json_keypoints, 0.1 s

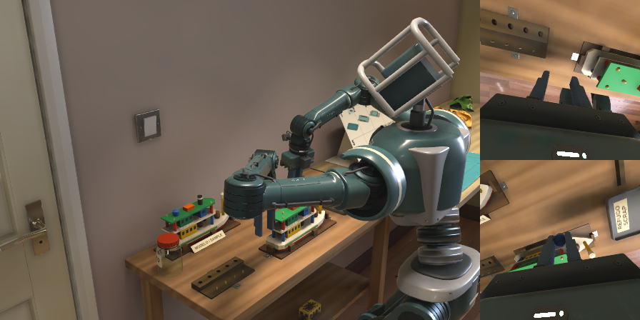R 428 -8 147, 16 -3 -99, -15 -99 0, 20. L 333 256 121, 1 0 -100, -1 -100 0, 41. Base. Camera -479 1213 817, 64 -68 -36, -73 -68 -2
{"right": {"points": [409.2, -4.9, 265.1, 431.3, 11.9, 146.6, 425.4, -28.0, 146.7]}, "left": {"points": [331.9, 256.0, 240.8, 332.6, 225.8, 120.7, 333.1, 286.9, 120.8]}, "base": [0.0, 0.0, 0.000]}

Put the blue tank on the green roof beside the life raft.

{"right": {"points": [385.8, 42.6, 274.1, 406.0, 50.2, 155.7, 404.0, 30.4, 155.7]}, "left": {"points": [327.8, 287.7, 223.8, 328.6, 257.9, 103.6, 329.0, 318.9, 104.0]}, "base": [-0.1, 0.0, 0.000]}
